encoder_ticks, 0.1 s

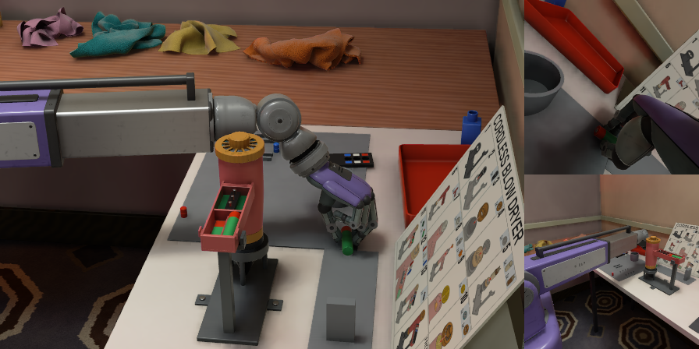R joints -24 88 206 -17 -54 17, 791 286 15, 2 -12 -99, 99 17 0, 12, tips 15 31 121, 24 57 122, 6 60 122, -8 30 74, -17 31 66. Torso joints 498. Base. Camera 1076 -865 795, -31 82 -49, 94 33 -4
1779,3055,206,1854,1431,2245,12,15,31,121,24,57,122,6,60,122,-8,30,74,-17,31,66,498,0,0,2048

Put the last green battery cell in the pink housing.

1780,3061,206,1856,1425,2242,0,18,51,114,22,45,118,6,51,118,-8,29,70,-15,31,63,498,0,0,2048
